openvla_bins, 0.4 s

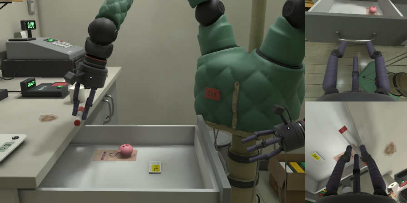R -208 34 874, -29 93 22, -95 -25 -21, 25. L 289 144 887, -92 36 13, -17 -69 71, 56. Camera 466, -1 -96 -28

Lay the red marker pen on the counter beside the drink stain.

62 128 148 128 128 128 0 128 128 128 128 128 128 139
